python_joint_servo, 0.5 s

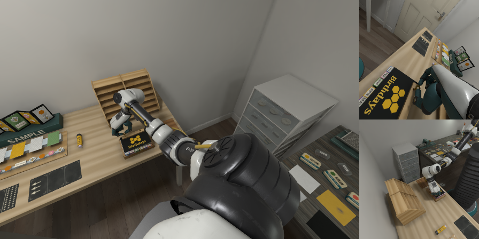R joints 33 19 72 50 -91 -64, 541 -283 79, 0 0 -100, 46 89 0, 3, tips 18 33 107, 19 58 108, 6 45 64, -10 43 57, -22 41 52. Torso joints 459. Base. Head -55 48. Camera 38 -69 710, 39 -55 -74, -82 -58 0
arm.servo_j([0.573, 0.329, 1.261, 0.875, -1.581, -1.113])
arm.gripper.move(0.003)
arm.move_thumb(0.018, 0.033, 0.107)
arm.move_index(0.019, 0.058, 0.108)
arm.move_middle(0.006, 0.045, 0.064)
arm.move_ring(-0.010, 0.043, 0.057)
arm.move_little(-0.022, 0.041, 0.052)
torso.move(0.459)
base.move(0.000, 0.000, 0.000)
head.move(-0.956, 0.836)

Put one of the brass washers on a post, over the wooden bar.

arm.servo_j([0.572, 0.321, 1.223, 0.867, -1.552, -1.141])
arm.gripper.move(0.000)
arm.move_thumb(0.018, 0.036, 0.105)
arm.move_index(0.019, 0.054, 0.106)
arm.move_little(-0.021, 0.041, 0.052)
